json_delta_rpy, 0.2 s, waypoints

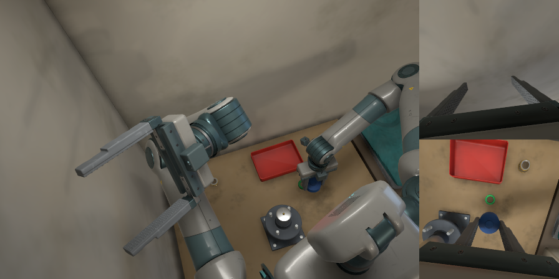R 383 -209 132, -1 0 -100, -22 -98 0, 57. L 238 322 946, -36 88 30, -60 3 -80, 128. Camera -9 212 1379, 53 -12 -84, -45 -88 -16

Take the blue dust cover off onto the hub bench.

{"right": {"position": {"x": 16.9, "y": -54.5, "z": -40.0}, "rotation": {"roll": -0.4, "pitch": -0.3, "yaw": 0.4}, "grip": 0.37}, "left": {"position": {"x": 0.8, "y": -1.0, "z": -0.6}, "rotation": {"roll": -0.1, "pitch": 0.0, "yaw": 0.0}}}
